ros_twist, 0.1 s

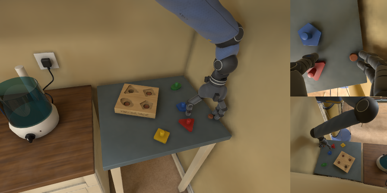R 159 -674 28, 0 -1 -100, -100 -3 0, 110, tips 0 -67 177, 15 66 178, -15 65 178. Base. Camera 431 -177 551, 1 -75 -67, -100 -5 5

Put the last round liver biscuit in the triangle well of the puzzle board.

twist: {linear: {x: 0.000, y: 0.000, z: 0.000}, angular: {x: 0.00, y: 0.00, z: 0.00}}
gripper: {position: 0.111}
thumb: {thumb_x: 0.000, thumb_y: 0.000, thumb_z: 0.000}
index: {index_x: 0.000, index_y: 0.000, index_z: 0.000}
middle: {middle_x: 0.000, middle_y: 0.000, middle_z: 0.000}
cmd_vel: {linear: {x: 0.000, y: 0.000}, angular: {z: 0.00}}
